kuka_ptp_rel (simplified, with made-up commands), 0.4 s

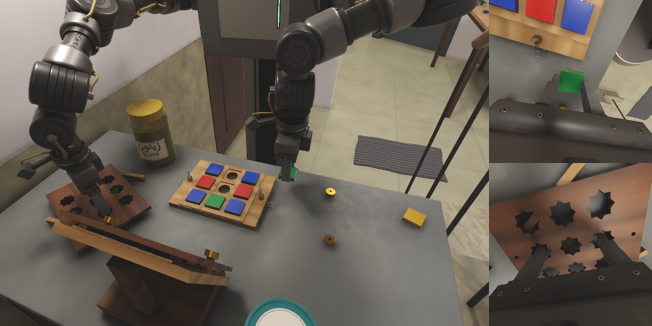R joints 94 8 -128 42 -66 29 -22, 685 -242 31, 0 -1 -100, -48 -87 0, 88. L joints 103 24 -115 107 -68 5 80, 501 186 60, 0 0 -100, -100 2 0, 37. Torso joints 653. Base. Camera 1011 250 517, -72 -25 -65, -29 96 -4

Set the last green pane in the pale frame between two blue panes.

R: PTP_REL {A1 -0.06, A2 -0.03, A3 -0.05, A4 -0.11, A5 0.04, A6 0.05, A7 -0.04}
L: PTP_REL {A1 -1.51, A2 -11.97, A3 2.40, A4 -7.33, A5 -0.11, A6 1.85, A7 3.87}
L: GRIP(0.0)
